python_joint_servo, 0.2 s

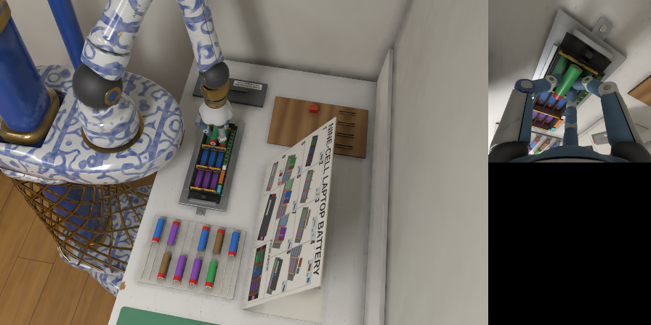R joints -58 35 -36 144 70 20 -41, 309 114 43, 0 0 -100, 100 -1 0, 14, tips 0 -21 147, 9 9 143, -8 9 144. Torso joints 572. Base. Camera 506 -697 1213, -8 53 -85, 99 17 2
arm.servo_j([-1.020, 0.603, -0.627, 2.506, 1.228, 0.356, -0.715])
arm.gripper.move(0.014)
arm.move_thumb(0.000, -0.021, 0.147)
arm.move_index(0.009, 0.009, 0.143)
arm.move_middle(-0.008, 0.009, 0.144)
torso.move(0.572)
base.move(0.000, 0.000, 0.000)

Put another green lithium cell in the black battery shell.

arm.servo_j([-0.978, 0.612, -0.588, 2.505, 1.280, 0.343, -0.774])
arm.gripper.move(0.000)
arm.move_thumb(0.000, -0.010, 0.142)
arm.move_index(0.005, 0.003, 0.141)
arm.move_middle(-0.003, 0.002, 0.140)
